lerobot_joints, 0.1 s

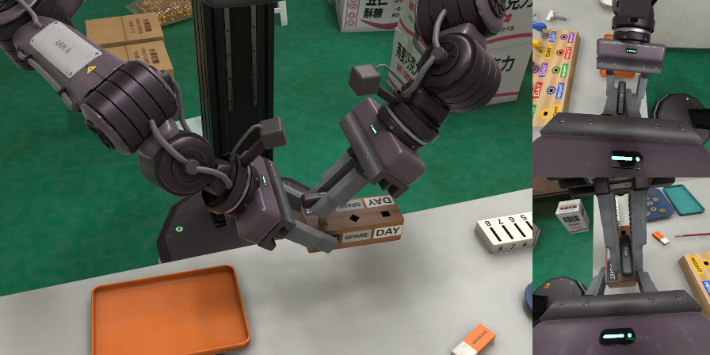R joints 69 39 -62 65 -69 24 33, 627 -114 106, 12 78 -61, 99 -15 0, 50. L joints 104 0 -126 49 -17 56 81, 636 -119 156, -9 -66 -74, -99 14 0, 13. Torso joints 653. Camera 1106 -354 633, -72 26 -64, 34 94 0
{"right_j1.pos": 69.4, "right_j2.pos": 38.5, "right_j3.pos": -62.0, "right_j4.pos": 65.3, "right_j5.pos": -68.9, "right_j6.pos": 23.8, "right_j7.pos": 33.1, "right_grip.pos": 45, "left_j1.pos": 104.4, "left_j2.pos": 0.5, "left_j3.pos": -126.4, "left_j4.pos": 49.0, "left_j5.pos": -17.4, "left_j6.pos": 56.1, "left_j7.pos": 81.3, "left_grip.pos": 11, "t1.pos": 653.1}

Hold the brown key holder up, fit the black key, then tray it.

{"right_j1.pos": 69.4, "right_j2.pos": 38.6, "right_j3.pos": -61.9, "right_j4.pos": 65.3, "right_j5.pos": -68.9, "right_j6.pos": 23.9, "right_j7.pos": 33.1, "right_grip.pos": 30, "left_j1.pos": 104.7, "left_j2.pos": 0.5, "left_j3.pos": -126.3, "left_j4.pos": 48.9, "left_j5.pos": -17.6, "left_j6.pos": 56.4, "left_j7.pos": 81.3, "left_grip.pos": 0, "t1.pos": 653.1}
